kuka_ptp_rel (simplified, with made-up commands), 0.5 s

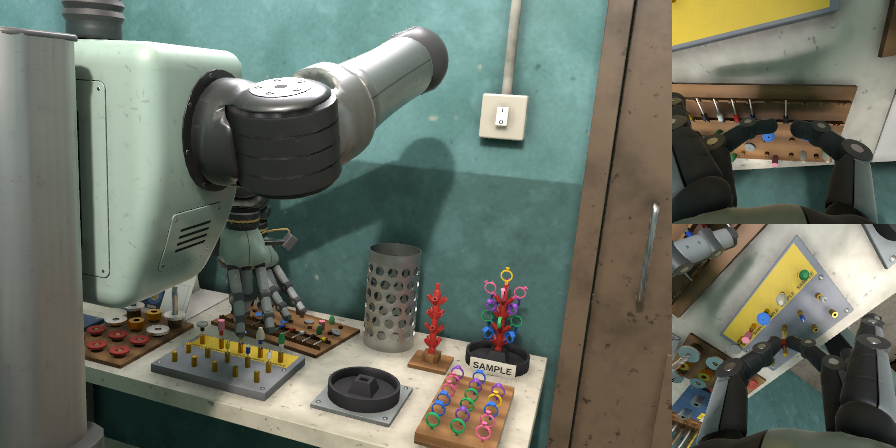R joints 108 11 -111 124 -66 3 -27, 365 -12 111, 2 1 -100, -66 -75 -3, 3, tips 0 -11 145, 23 89 140, 0 9 146, -23 77 145. L joints 101 15 -119 95 -59 8 65, 526 46 52, 2 -6 -100, 25 97 -5, 13, tips 0 16 128, 23 -102 129, 0 -14 130, -23 -101 130. Torso joints 723. Base. Camera -531 -540 500, 91 36 -22, 38 -92 5

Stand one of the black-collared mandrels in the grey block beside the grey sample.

R: PTP_REL {A1 -4.82, A2 -10.65, A3 -0.14, A4 -12.34, A5 -1.66, A6 5.15, A7 5.59}
R: GRIP(0.0)
L: PTP_REL {A1 -2.79, A2 -1.33, A3 -0.47, A4 -3.87, A5 0.10, A6 0.65, A7 1.05}
L: GRIP(13.2)
